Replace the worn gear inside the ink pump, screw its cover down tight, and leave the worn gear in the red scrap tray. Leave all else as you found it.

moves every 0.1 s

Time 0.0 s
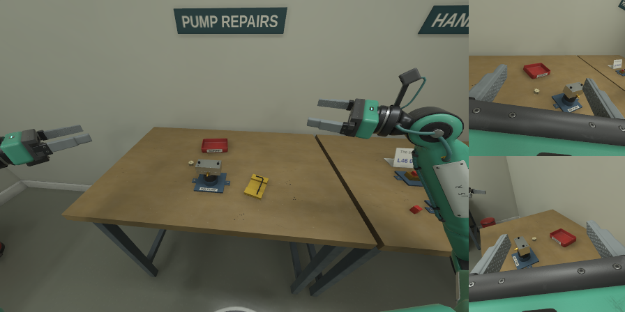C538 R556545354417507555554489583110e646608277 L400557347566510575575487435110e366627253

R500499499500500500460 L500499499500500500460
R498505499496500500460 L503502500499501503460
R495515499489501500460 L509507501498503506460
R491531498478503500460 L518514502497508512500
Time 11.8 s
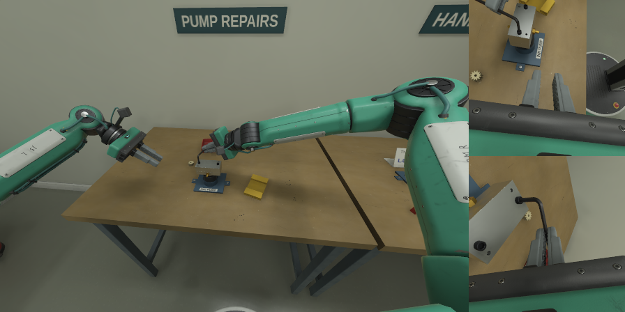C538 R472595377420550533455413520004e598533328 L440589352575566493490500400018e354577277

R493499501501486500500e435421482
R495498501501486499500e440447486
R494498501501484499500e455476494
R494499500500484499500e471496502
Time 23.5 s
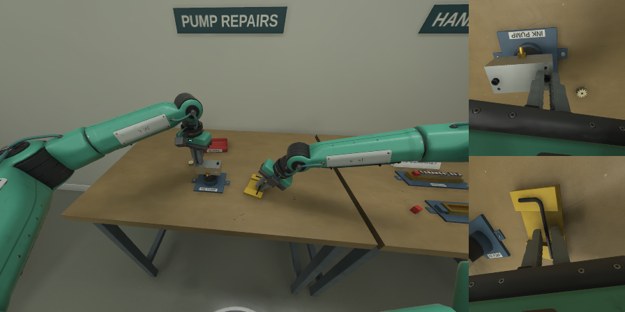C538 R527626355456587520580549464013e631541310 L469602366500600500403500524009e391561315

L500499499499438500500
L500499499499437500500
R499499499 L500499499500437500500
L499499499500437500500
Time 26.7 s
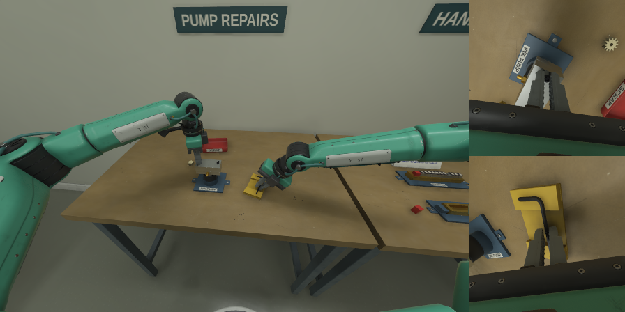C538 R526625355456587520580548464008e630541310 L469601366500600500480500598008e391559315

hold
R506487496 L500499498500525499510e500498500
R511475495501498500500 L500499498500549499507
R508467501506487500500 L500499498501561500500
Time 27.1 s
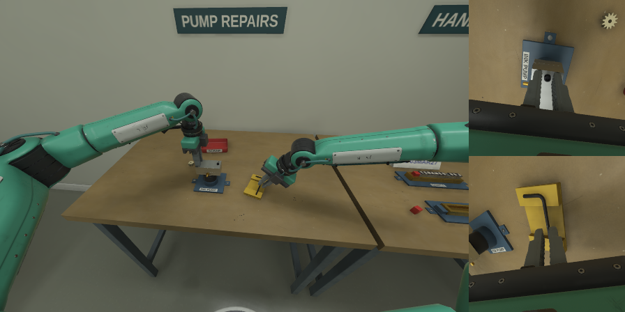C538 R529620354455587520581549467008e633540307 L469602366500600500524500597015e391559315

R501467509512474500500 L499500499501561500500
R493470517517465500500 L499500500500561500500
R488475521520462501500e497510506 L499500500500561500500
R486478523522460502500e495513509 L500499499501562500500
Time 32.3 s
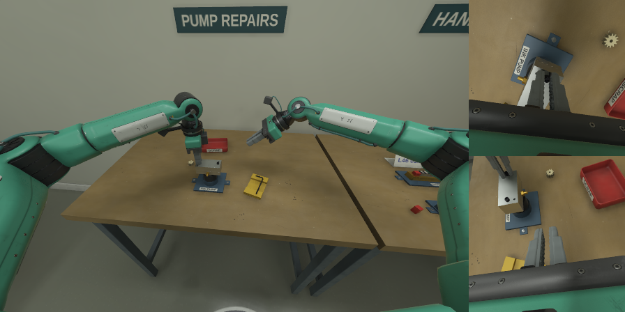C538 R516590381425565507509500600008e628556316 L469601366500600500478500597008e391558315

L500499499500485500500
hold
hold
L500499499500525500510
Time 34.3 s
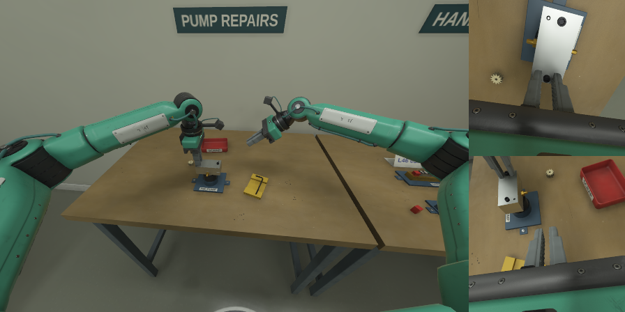C538 R516590381425565507509500600008e627556316 L469602366500600500484500401015e391560315

L499499499500562500500
L500499499501563500500
L499500499501563500500
L499499499501562500500
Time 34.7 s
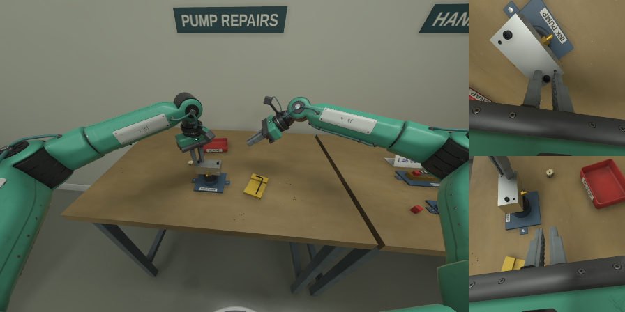C538 R516590381425565507509500600008e628556316 L469602366500600500413500451015e391561315

L500499499500562500500
L500499499500563500500
L500500499500559500500
L499499499501537500500
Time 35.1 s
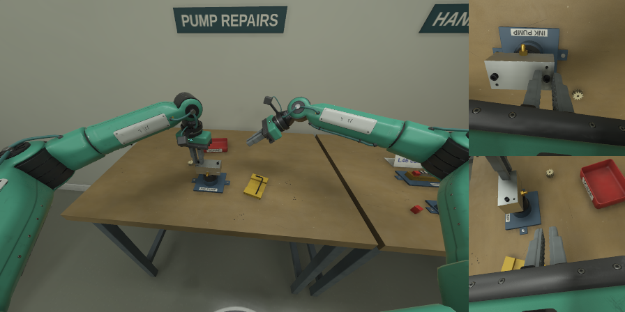C538 R516590381425565507509500600008e628556316 L469602366500600499405500532015e391562315

L499499499501514500500
hold
L500499499500500500500
L500499498500496500485
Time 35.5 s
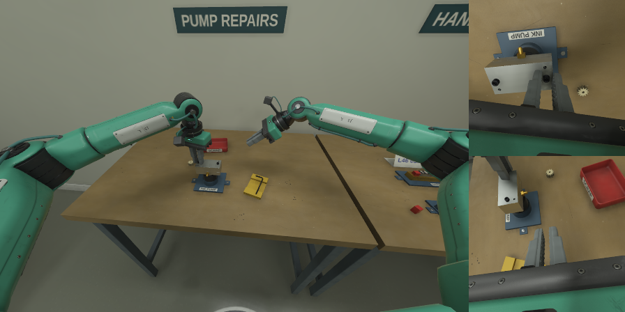C538 R516590381425565507509500600008e628556316 L469602366500600500407500537015e391562315

L500499498500475500500
L500499499499452500500
L500499499499440500500
L500499499500438500500
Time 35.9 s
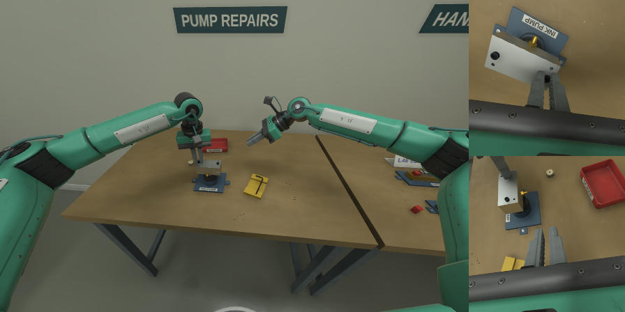C538 R516590381425565507509500600008e628556316 L469602366500600500404500471009e391562315

L500499499500438500500e500498500
L500499499500438500500
L500499498500438500500
L500499498500438500500
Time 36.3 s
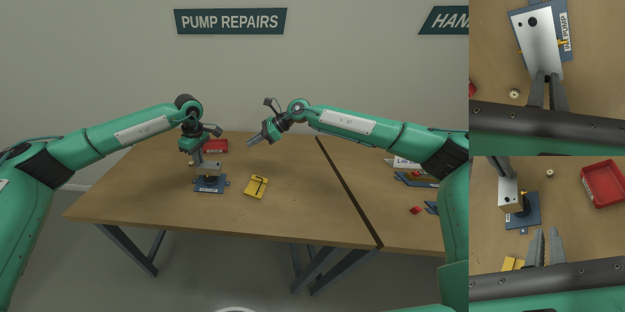C538 R516591381425566507509501600008e628556316 L469603366500600500463500407009e391562315

L500499498499437500500
L500499498499437499500
L500499498500438500500
Re498502502 L500499498500438500500e501497500
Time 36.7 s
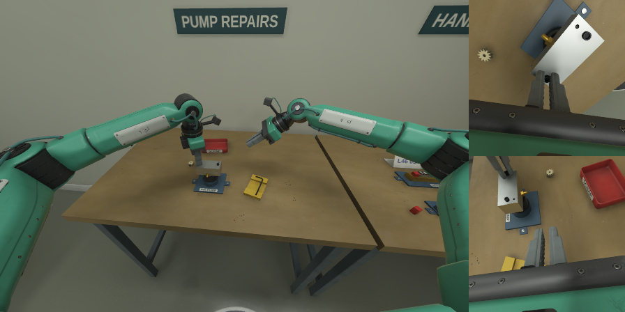C538 R516591381425566507509500600008e628556316 L469602366500600500549500413008e391562315

L500499498499438500500
L500499498499438500500
L500499498499438500500
L500499498500437500500
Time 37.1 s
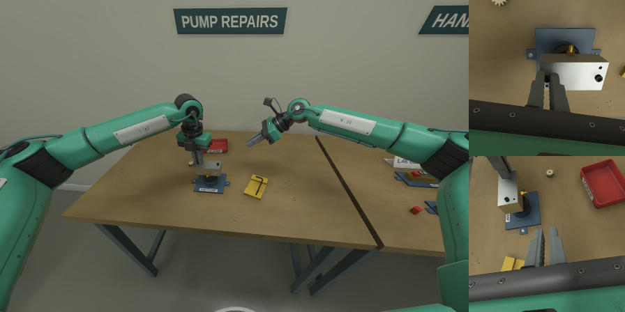C538 R516591381425565507509500600008e628557316 L469602366500600500599500484008e391561315

L500499498500437500500
L500499498499438500500
L500499498499438500500
L500499498499438500500e502497501
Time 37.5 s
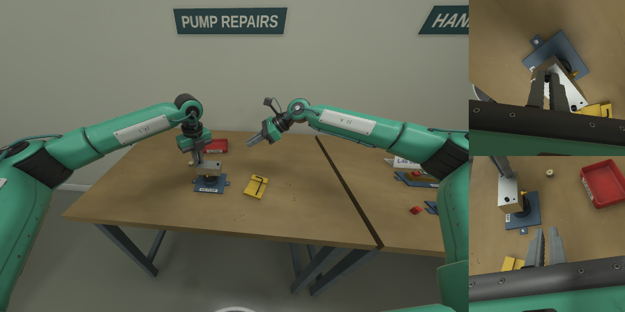C538 R516591381425565507509500600008e628557316 L469602366500600500574500568008e391561315

L500499498500438500500
L500499498500438500500
L500499498499438499500
L500499498499442499500
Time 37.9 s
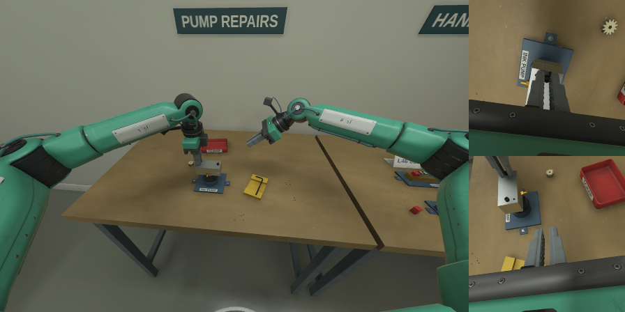C538 R516591381425565507509501600008e628557316 L469602366500600500494500600008e391560315

L500499498499462500500
L500499498500485500500
hold
hold
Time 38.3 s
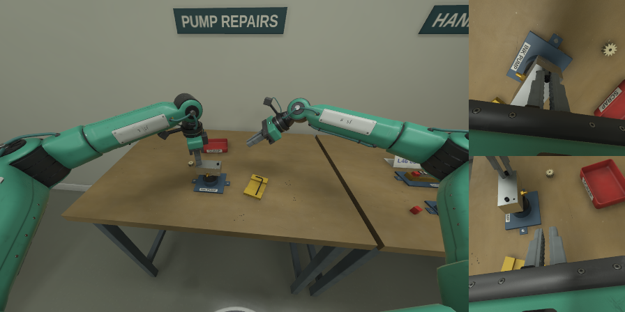C538 R516591381425565507509501600008e628557316 L469602366500600500471500596008e391560315

L500499498500525500510
L500499498500550500507
L500499499500562500500
L500499500500563500500
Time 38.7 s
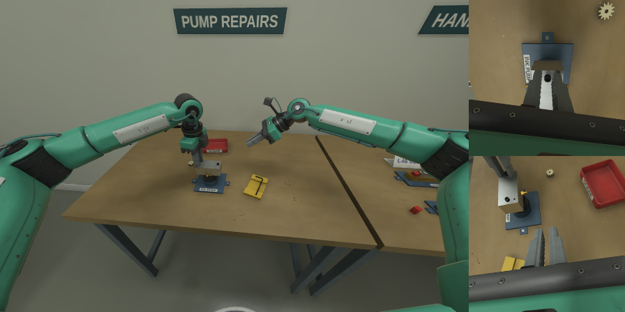C538 R516591381425565507509500600008e628557316 L469602366500600500538500593015e391560315

L499499500501563500500
L499499499501562500500
L499499498501562500500
L500500499501562500500
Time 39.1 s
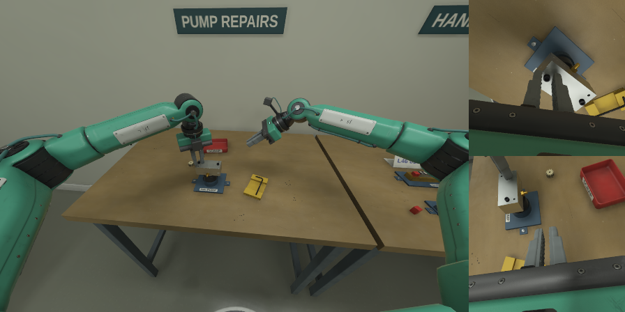C538 R516591381425565507509500600008e628557316 L469602366500600500596500529015e391561315

L499500499501563500500
L499499499500563500500
L499499499500562500500
L500499499500562500500
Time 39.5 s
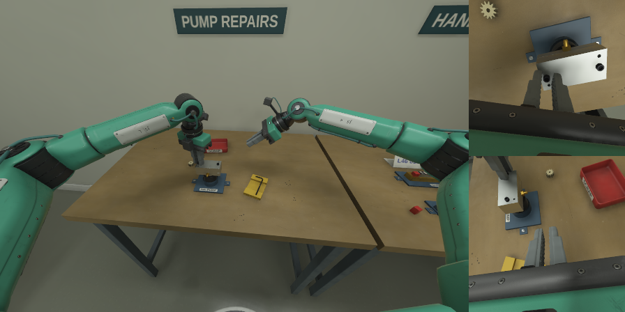C538 R516591381425565507509500600008e628557316 L469602366500600500582500443015e391562315

L500500499501562500500
L500499499501563499500
L499499499501563499500
L499499499500562500500
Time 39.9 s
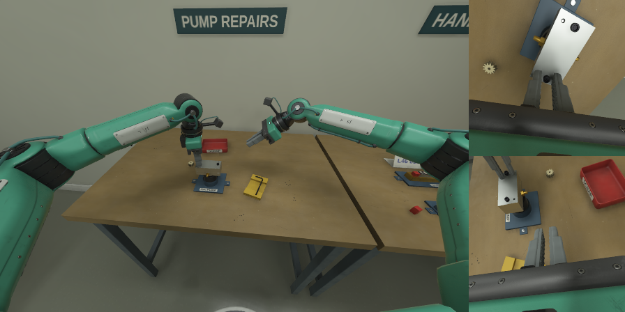C538 R516591381425565507509500600008e628557316 L469602366501600500507500400015e391562315

L499500499500562500500
L500499499501563500500
L500499499501563500500
L500499498501563500500
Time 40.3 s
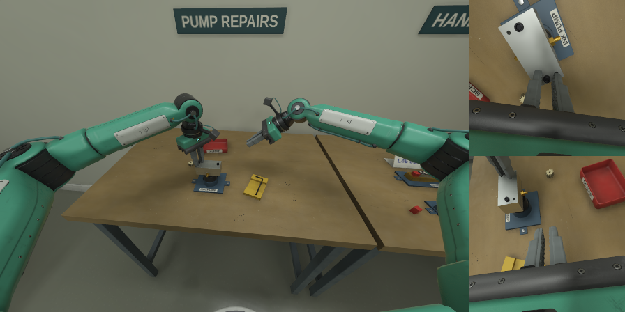C538 R516591381425565507509500600008e628557316 L469602366500600500426500433015e391563315

L500500499500562500500
L499499499500562500500
L499499499500562500500
L499499499501558500500
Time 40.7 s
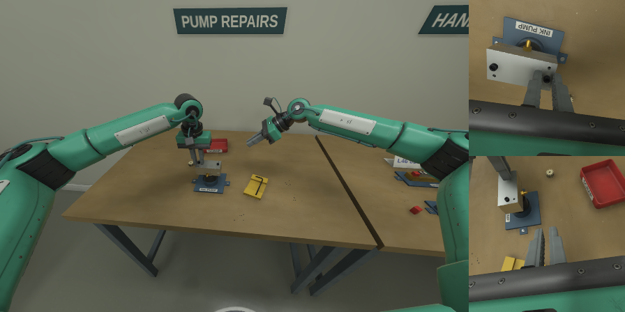C538 R516591381425565507509500600008e628557316 L469602366500600499401500515015e391563315

L500499499501538500500
L500499499500515500500
hold
hold
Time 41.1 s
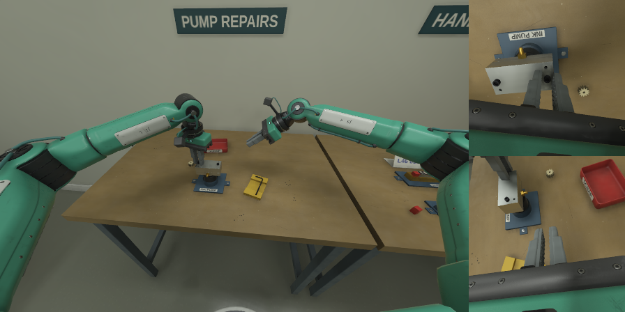C538 R516591381425565507509500600008e628557316 L469602366500600500407500537015e391563315

Re497501502 L499499498500475500485e500497500
L499499498500450500500
L500499498500438500500
L500499498500437500500
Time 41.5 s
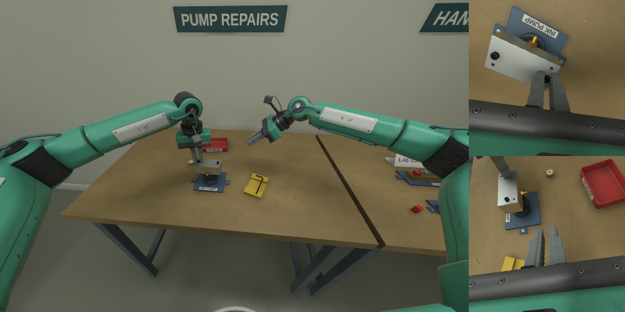C538 R516589381425565507509501600008e628555316 L469601366500600500404500471009e391561315

L500499498500438500500
L500499498499438500500
L500499498499438500500
L500499498499437500500
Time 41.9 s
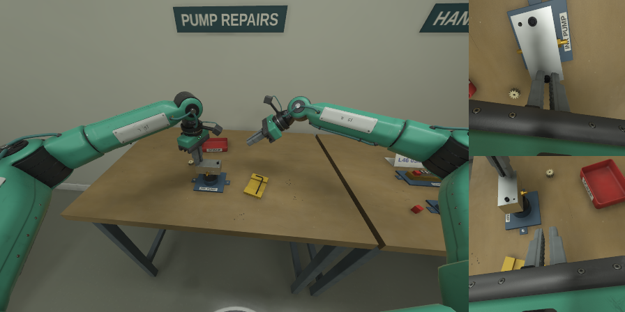C538 R516589381425565507509501600008e628555316 L469601366500600500462500407009e391560315

L500499498500438500500
L500499498500437500500
L500499498499438500500
L500499498499438500500
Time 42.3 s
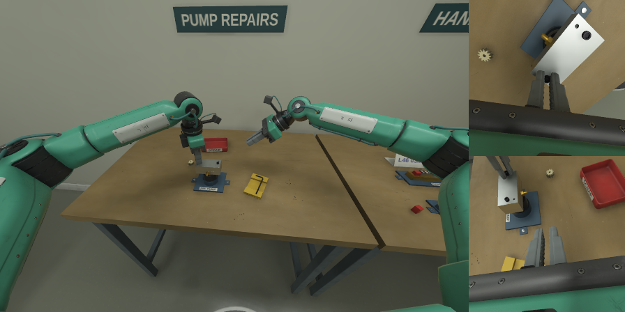C538 R516589381425565507509501600008e628555316 L469601366500600500549500413009e391560315

L500498498500437500500
L500498498500437500500
L500498498500438500500
L500498498499438500500
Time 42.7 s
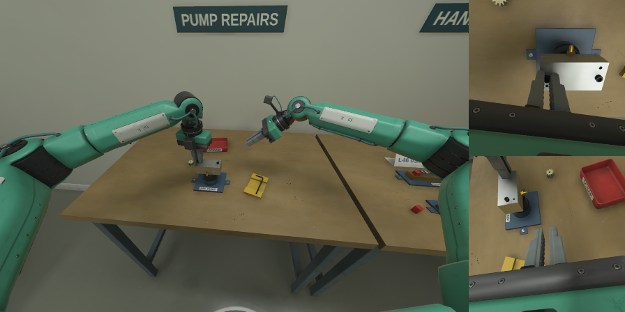C538 R516589381425566507509501600008e628555315 L469601366500600500599500484009e391560315

L500498498499438499500e500497500
L500498498500437500500
L500498498500438500500
L500498498499438500500
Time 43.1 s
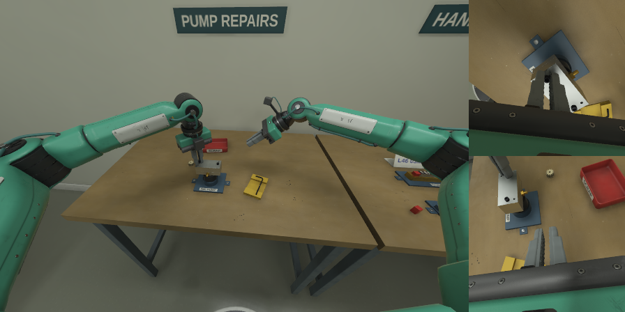C538 R516590381425566507509501600008e628556315 L469602366500600500574500567009e391560315

L500498498499438500500
L500498498499437500500
L500498498500437500500
L500498498500442500500
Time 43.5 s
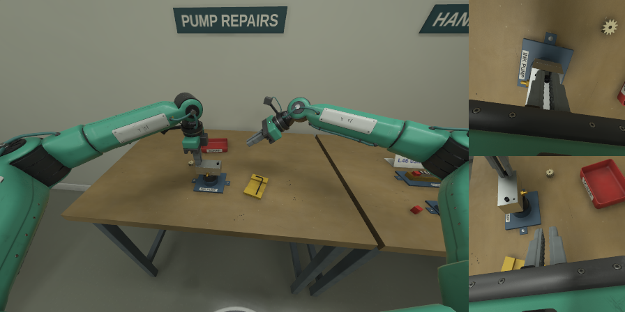C538 R516590381425566507509501600008e628556315 L469602366500600500494500600009e391559315

L500498498499463499500
L500498498499485499500
L500498498500497500500
hold
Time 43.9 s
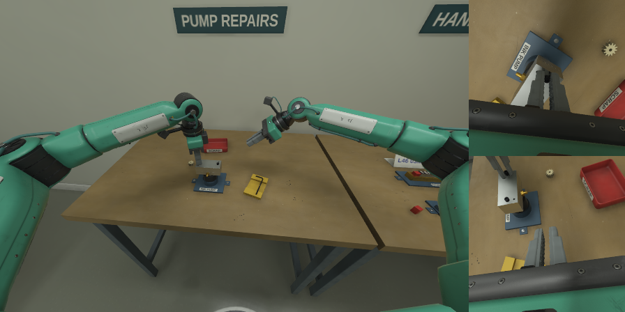C538 R516590381425565507509501600008e628556315 L469602366500600500471500596009e391559315

hold
L500499498500526500510
L500499498500551500507
L499499499500562500500
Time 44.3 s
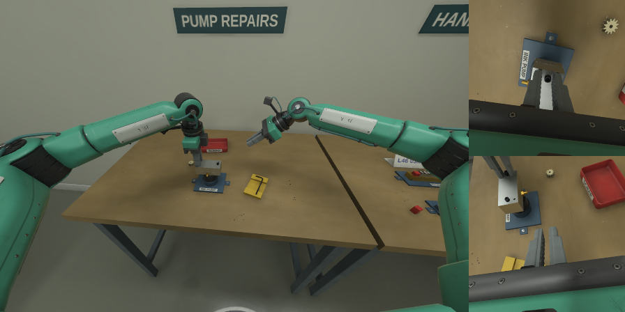C538 R516590381425565507509500600008e628556316 L469602366500600500516500599015e391560315

L499499500500562500500
L499499499501563500500
L500499499501562500500
L499499499501562500500
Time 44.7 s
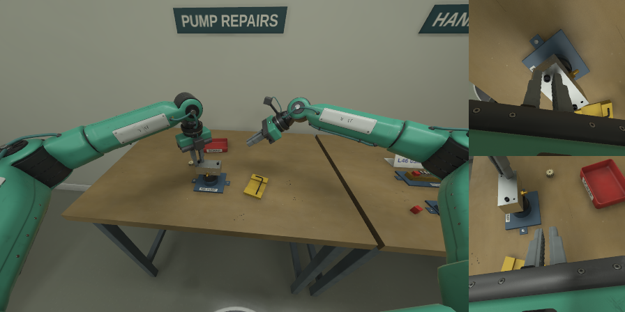C538 R516590381425565507509501600008e628556316 L469602366500600500587500549015e391560315

L499499499500562500500
L499500499500563500500
L500500499501562500500e500500500
Re497505503 L500499499501563499500
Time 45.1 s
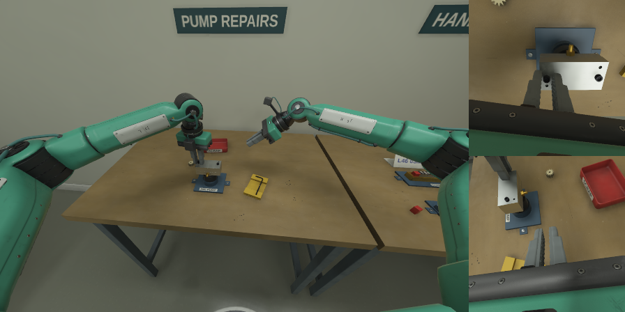C538 R516591381425565507509501600008e628556316 L469602366500600500593500462015e391561315

L499499499501562500500
L499500499500562500500
L500499499500562500500
L500499499500563500500
